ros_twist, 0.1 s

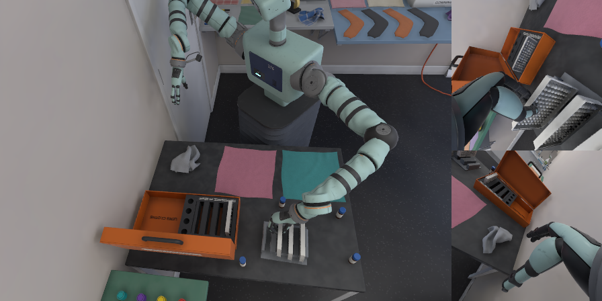R 430 -176 274, 0 0 -100, 86 50 0, 81, tips 13 -10 103, 18 89 104, 3 90 105. L 517 470 118, 17 20 -97, -63 77 5, 9, tips 12 -27 104, 17 -49 105, 4 -49 105. Base. Camera 805 623 1010, -34 -49 -80, -75 66 -8

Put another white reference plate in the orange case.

right_twist: {linear: {x: 0.000, y: 0.000, z: 0.000}, angular: {x: 0.00, y: 0.00, z: 0.00}}
right_gripper: {position: 0.081}
right_thumb: {thumb_x: 0.000, thumb_y: 0.000, thumb_z: 0.000}
right_index: {index_x: 0.000, index_y: 0.000, index_z: 0.000}
right_middle: {middle_x: 0.000, middle_y: 0.000, middle_z: 0.000}
left_twist: {linear: {x: 0.008, y: -0.005, z: 0.090}, angular: {x: 0.00, y: 0.00, z: 0.00}}
left_gripper: {position: 0.000}
left_thumb: {thumb_x: 0.000, thumb_y: 0.000, thumb_z: 0.000}
left_index: {index_x: 0.000, index_y: 0.000, index_z: 0.000}
left_middle: {middle_x: 0.000, middle_y: 0.000, middle_z: 0.000}
cmd_vel: {linear: {x: 0.000, y: 0.000}, angular: {z: 0.00}}
